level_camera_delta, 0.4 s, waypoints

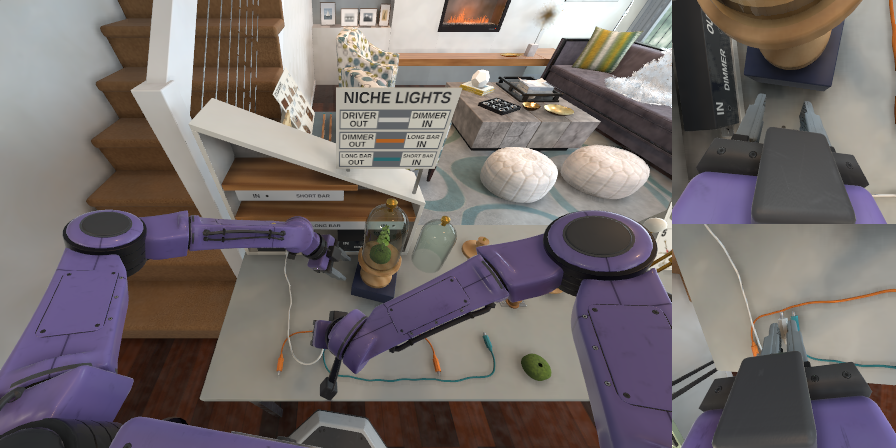R -26 602 209, -29 89 36, 95 31 0, 12. L 20 625 405, 55 83 8, -26 26 -93, 50. Base. Camera 675, 0 73 68, 100 0 0

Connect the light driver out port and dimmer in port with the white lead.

R500500500500500500488 L518518501501500500500
